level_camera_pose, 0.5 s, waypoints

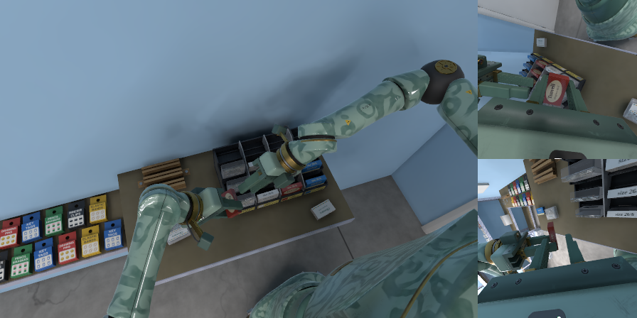R 42 673 293, -64 74 -21, 68 67 30, 32. L -1 704 249, 66 71 23, -68 70 -22, 36. Base. Camera 869, 2 87 48, 100 -3 0
R511668323436574479568567530032 L500676312566571523432570478036 B500500500

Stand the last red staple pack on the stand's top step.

R509668322433570478567571522032 L500676312567571523433571479034
